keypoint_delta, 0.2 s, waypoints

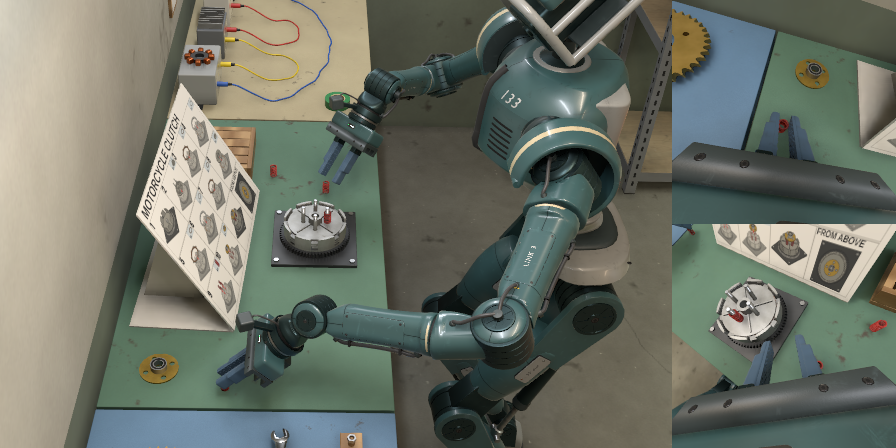R 23 1149 1568, -48 75 -45, -68 1 74, 32. L -153 1204 1060, -72 69 -1, -1 0 100, 14. Base. Camera 1236, 2 63 77, 100 -3 0

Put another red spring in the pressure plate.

R500514537497502505499502507 L500501500500500495500500505
